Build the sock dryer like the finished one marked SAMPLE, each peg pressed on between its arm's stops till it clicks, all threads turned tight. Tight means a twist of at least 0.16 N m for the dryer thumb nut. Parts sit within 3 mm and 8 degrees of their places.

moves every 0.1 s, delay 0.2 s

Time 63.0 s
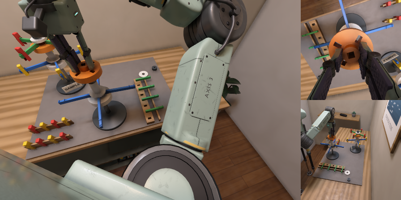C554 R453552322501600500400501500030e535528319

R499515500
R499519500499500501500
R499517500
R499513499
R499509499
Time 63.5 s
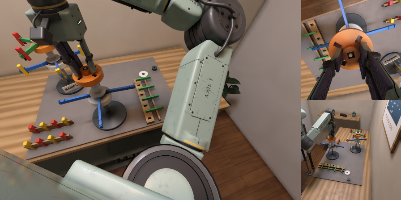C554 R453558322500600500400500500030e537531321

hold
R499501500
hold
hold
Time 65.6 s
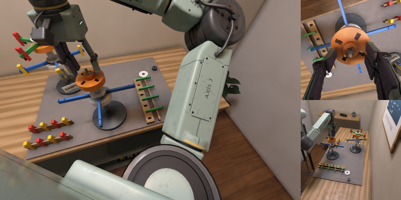C554 R454555323500600500400500501054e537530321

R526507540500522500500
R527524542500525500500
R526533539500525500500
R523539535501524500500
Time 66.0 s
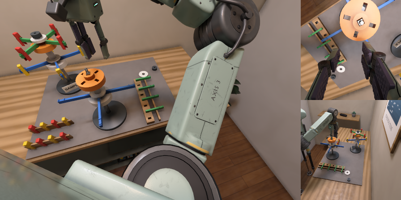C554 R463552337500600499404500527038e541529318

R522541533501524500500
R521541532501523500500
R522542533500523500500
R521542532500523500500
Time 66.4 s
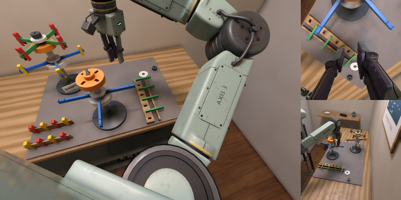C554 R473570352500600500421500561024e552537317

R521542532500523500500
R520541531501523500500
R521542532501523499500
R521542532501523499500
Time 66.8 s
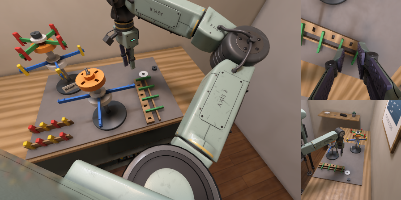C554 R482587365500600499444501583024e556544317

R518540528501521500500
R512535519501514500500
R506527509501507500500
R501515503
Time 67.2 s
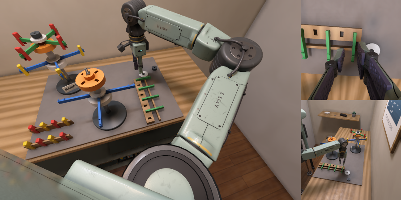C554 R489602376500600499469501595024e557549318

hold
hold
hold
hold
R500508501
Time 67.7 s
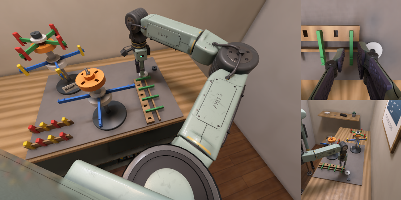C554 R490608377500600500472500596024e558553318

R501517501
R501524501
R501523501
R500517500
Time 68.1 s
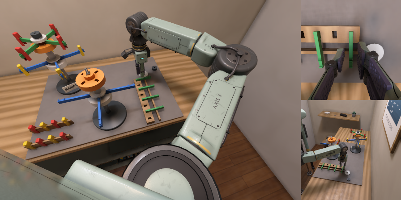C554 R490612378500600500472500596024e558554319

R500511500
R500505500
hold
hold
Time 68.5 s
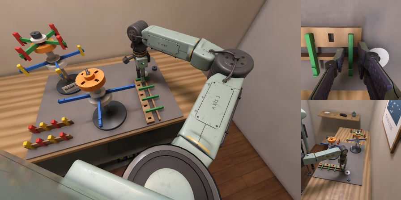C554 R490619378500600500472500596024e559558319

R500500500500500500476
hold
hold
hold
hold
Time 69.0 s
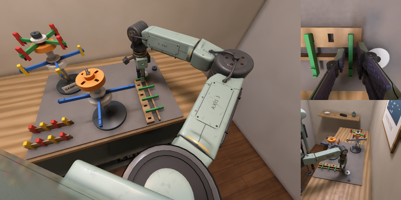C554 R490619378500600500472500596017e559558319

hold
hold
hold
hold
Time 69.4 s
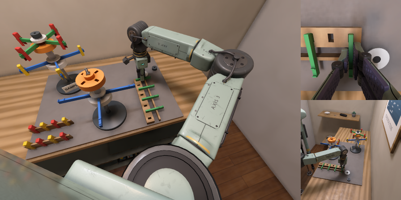C554 R490619378500600500472500596007e559558319

hold
R500489500
R499477499500499500500
R497465495500497500500
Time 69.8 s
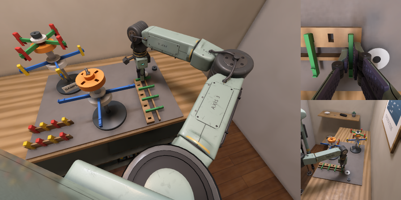C554 R490618378500600500472500596007e559558319

R493461490499494500500
R488457483499490500500
R483453476500486500500
R481452473500484500500
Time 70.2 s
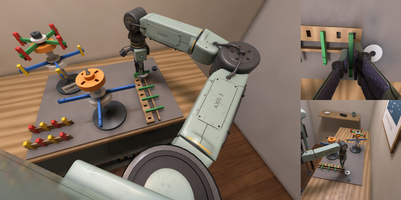C554 R488605375500600500466500594007e558552318

R482452473499484500500
R481451473499484500500
R482453473499485500500
R481452472500484500500
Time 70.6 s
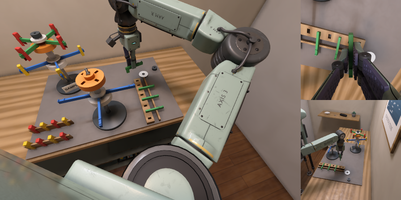C554 R481585364500600500446500584007e556543317

R481453472499484500500
R480453471499484500500
R479457470499484500500
R475465464500483500500
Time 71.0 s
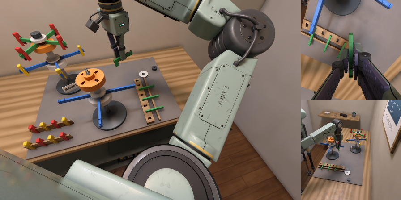C554 R472563351500600500427500568007e549532315

R474476462500484500500
R478493467500488500500
R485506479499493500500
R493509490499496501500
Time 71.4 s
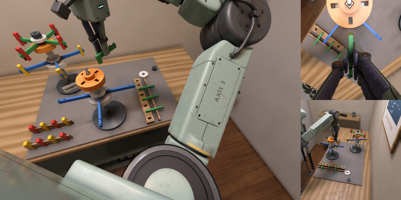C554 R463552338500600501415500552007e544527316

hold
R500501500
hold
hold
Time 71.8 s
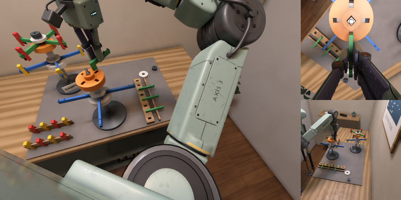C554 R461555334499600500412500548007e542528317

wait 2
R500501500500501499500
R500503500
R500505500
R500506500
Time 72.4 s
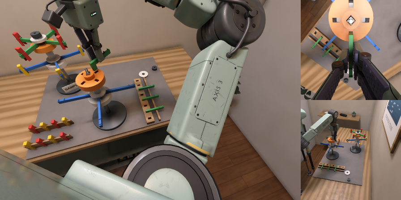C554 R460555335500600500413500549007e542528317

R500506500
R500506500
R500506500
R500506500
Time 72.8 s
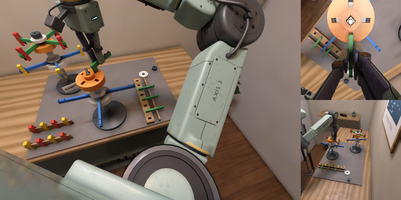C554 R460557335500600500413500549007e543529317

R500506500
R500506500
R500506500
R500505500
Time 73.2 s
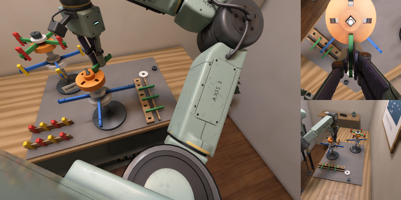C554 R460560335500600500413500549007e543530317

hold
hold
R500500500500500500517
hold
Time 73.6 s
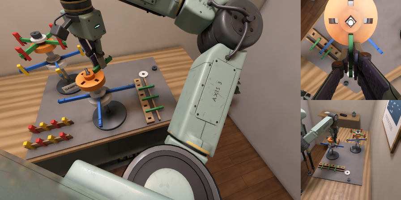C554 R460562335500600500413500549007e544531318

hold
hold
hold
hold
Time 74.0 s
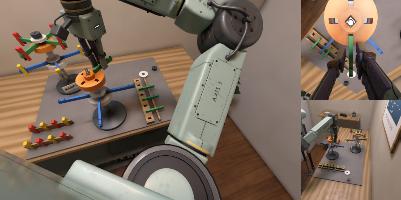C554 R460562334500600500413500549024e544531318

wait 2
R500489501
R502480504500501500500
R511479518500505500500e501490493
R522488533500510500500
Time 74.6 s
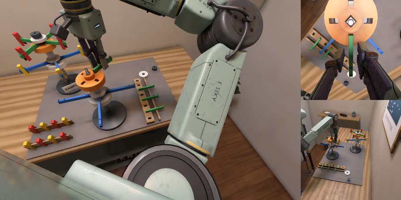C554 R460560335500600500413500549024e543530317

R530495545500514500500
R531501547500515500500
R531511543501517500500
R532522538501518499500
